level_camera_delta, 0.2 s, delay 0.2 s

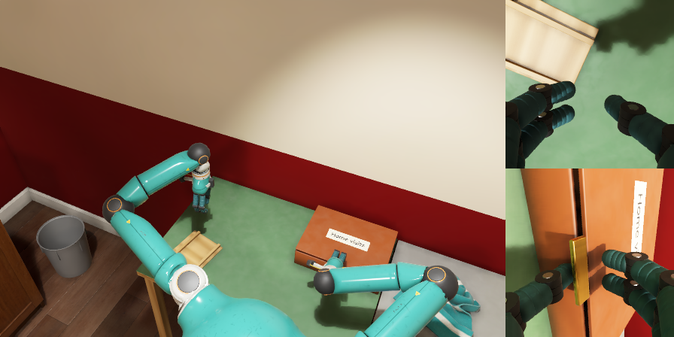R 289 1247 919, 32 62 71, 27 -78 56, 21, tips 0 -20 146, 12 18 146, -12 18 146. L -166 1161 1111, 1 100 1, 27 -1 96, 25, tips 0 21 145, 12 -20 146, -12 -21 146. Base. Camera 1336, 0 66 75, 100 0 0

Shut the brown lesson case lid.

R500508500500500500499t500502500i500500500m500499500 Lt500500500i500499500m500500500 B500500500
